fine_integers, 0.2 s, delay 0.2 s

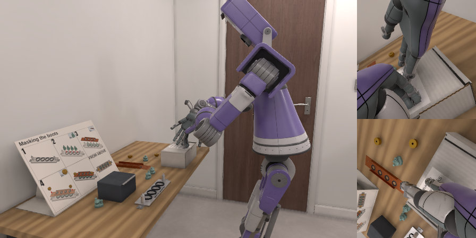R 435 -53 204, 14 99 3, 29 -1 -96, 50, tips 69 87 87, 34 146 93, 8 159 94, -23 147 95. L 361 -75 99, -4 -7 -100, -100 0 4, 50, tips 15 -14 124, 21 -80 126, 4 -79 125, -12 -79 122. Base. Camera -20 1244 511, 33 -93 -19, -94 -33 -1
43537,-5257,20373,-15417,-1159,-3430,5037,6909,8747,8671,3405,14639,9284,802,15930,9423,-2275,14651,9540,36136,-7541,9859,21642,-21679,308,5035,1481,-1391,12389,2123,-7990,12569,414,-7864,12486,-1205,-7935,12171,0,0,0

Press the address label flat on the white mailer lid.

42771,-5369,19860,-15477,-913,-3189,5314,6921,8722,8608,3369,14627,9289,-411,16425,8475,-2329,14776,9323,35897,-7562,9465,21590,-21623,190,4964,1489,-1402,12391,2126,-8015,12568,433,-7751,12542,-1202,-7953,12174,-9,-15,0
